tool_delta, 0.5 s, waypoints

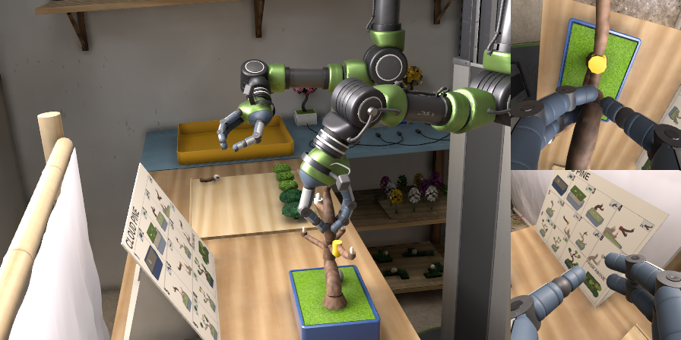R -85 451 1425, -54 45 -71, -84 -20 51, 19, tips 0 -19 145, 12 17 147, -12 17 147. L 107 504 1058, 5 100 4, -97 6 -25, 7, tips 0 12 143, 12 -7 143, -12 -17 144. Base. Camera 734, -2 34 94, 100 6 0

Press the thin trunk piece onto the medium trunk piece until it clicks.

R500501503500500500501t500500501i500499500m500500500 L499499511502499501493t500467478i500522489m500531486 B500500500
